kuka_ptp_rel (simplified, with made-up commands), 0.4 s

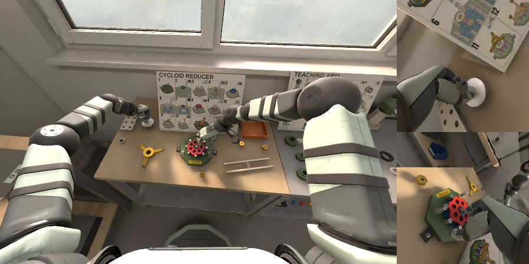R joints 117 8 18 87 -20 -29 -85, 514 -40 70, 8 0 -100, -9 100 -1, 24, tips 12 14 105, 12 64 105, 6 36 58, -8 34 51. L joints 90 32 67 49 34 -13 -82, 687 277 49, 0 0 -100, -94 35 0, 8, tips 13 -25 105, 13 -54 106, 5 -36 63, -8 -34 56. Torso joints 646. Base. Head 0 52. Camera 131 1 643, 62 -1 -79, -1 -100 0

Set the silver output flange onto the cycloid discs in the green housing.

R: PTP_REL {A1 -1.79, A2 8.90, A3 -5.82, A4 -3.95, A5 -2.79, A6 -5.86, A7 -1.90}
R: GRIP(23.6)
R: SET_middle({middle_x 0.0, middle_y 0.1, middle_z 2.3})
R: SET_ring({ring_x 0.0, ring_y 0.2, ring_z 2.1})
L: PTP_REL {A1 0.17, A2 0.21, A3 0.04, A4 0.41, A5 0.09, A6 0.16, A7 0.06}
L: GRIP(0.0)
L: SET_thumb({thumb_x 1.6, thumb_y -16.3, thumb_z -5.5})
L: SET_index({index_x 2.7, index_y 14.6, index_z -5.6})
L: SET_middle({middle_x 0.1, middle_y 0.0, middle_z -2.8})
L: SET_ring({ring_x 0.0, ring_y 0.0, ring_z -3.1})
